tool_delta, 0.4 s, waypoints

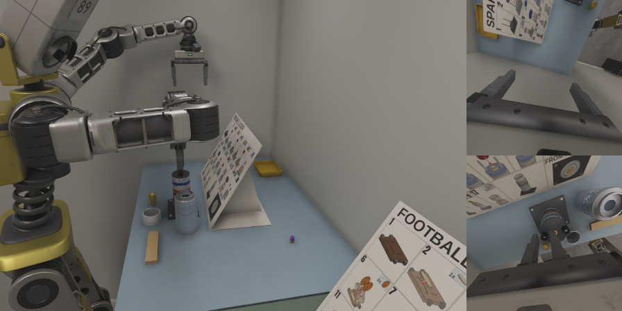R -171 381 919, 0 100 0, 9 0 -100, 22. L -169 156 1222, 0 100 0, -97 0 -24, 110. Base. Camera 1397, 0 35 93, 100 -1 0

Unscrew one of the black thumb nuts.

R500500500500500556478 B500500500
